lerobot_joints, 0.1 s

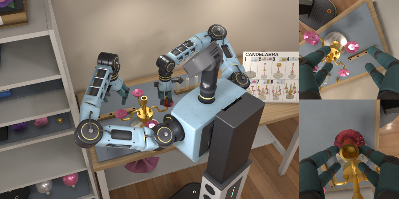R joints 115 29 -101 121 110 -80 -60, 344 -39 218, 1 2 -100, -85 53 1, 36, tips 18 -26 131, 19 26 131, -19 25 131, -19 -25 131. L joints 125 62 -91 115 -61 104 93, 383 221 359, 6 -9 -99, 81 58 0, 65, tips 18 40 131, 19 -41 131, -19 -40 131, -19 40 131. Torso joints 645. Base. Camera -499 751 1285, 57 -47 -68, -65 -76 -3
{"right_j1.pos": 115.3, "right_j2.pos": 29.3, "right_j3.pos": -100.6, "right_j4.pos": 120.7, "right_j5.pos": 109.7, "right_j6.pos": -79.6, "right_j7.pos": -60.1, "right_grip.pos": 32, "right_thumb_x.pos": 18.5, "right_thumb_y.pos": -25.7, "right_thumb_z.pos": 130.9, "right_index_x.pos": 18.6, "right_index_y.pos": 26.1, "right_index_z.pos": 131.3, "right_middle_x.pos": -18.6, "right_middle_y.pos": 25.2, "right_middle_z.pos": 130.8, "right_ring_x.pos": -18.6, "right_ring_y.pos": -24.9, "right_ring_z.pos": 130.8, "left_j1.pos": 125.2, "left_j2.pos": 61.9, "left_j3.pos": -90.5, "left_j4.pos": 114.5, "left_j5.pos": -61.3, "left_j6.pos": 103.9, "left_j7.pos": 93.4, "left_grip.pos": 58, "left_thumb_x.pos": 18.4, "left_thumb_y.pos": 40.5, "left_thumb_z.pos": 130.8, "left_index_x.pos": 18.6, "left_index_y.pos": -40.6, "left_index_z.pos": 131.1, "left_middle_x.pos": -18.6, "left_middle_y.pos": -40.5, "left_middle_z.pos": 131.2, "left_ring_x.pos": -18.6, "left_ring_y.pos": 40.2, "left_ring_z.pos": 131.1, "t1.pos": 645.5, "forward.pos": 0.0, "left.pos": 0.0, "turn_left.pos": 0.0}

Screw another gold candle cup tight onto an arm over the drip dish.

{"right_j1.pos": 112.0, "right_j2.pos": 29.4, "right_j3.pos": -97.3, "right_j4.pos": 122.4, "right_j5.pos": 107.7, "right_j6.pos": -81.5, "right_j7.pos": -91.8, "right_grip.pos": 32, "right_thumb_x.pos": 18.5, "right_thumb_y.pos": -25.6, "right_thumb_z.pos": 131.4, "right_index_x.pos": 18.6, "right_index_y.pos": 25.8, "right_index_z.pos": 131.2, "right_middle_x.pos": -18.6, "right_middle_y.pos": 25.1, "right_middle_z.pos": 130.9, "right_ring_x.pos": -18.6, "right_ring_y.pos": -24.6, "right_ring_z.pos": 131.0, "left_j1.pos": 125.1, "left_j2.pos": 61.9, "left_j3.pos": -90.6, "left_j4.pos": 114.7, "left_j5.pos": -61.4, "left_j6.pos": 103.8, "left_j7.pos": 93.4, "left_grip.pos": 59, "left_thumb_x.pos": 18.8, "left_thumb_y.pos": 40.9, "left_thumb_z.pos": 130.7, "left_index_x.pos": 18.6, "left_index_y.pos": -41.4, "left_index_z.pos": 131.1, "left_middle_x.pos": -18.6, "left_middle_y.pos": -40.2, "left_middle_z.pos": 131.2, "left_ring_x.pos": -18.6, "left_ring_y.pos": 39.9, "left_ring_z.pos": 131.1, "t1.pos": 646.5, "forward.pos": 0.0, "left.pos": 0.0, "turn_left.pos": 0.0}
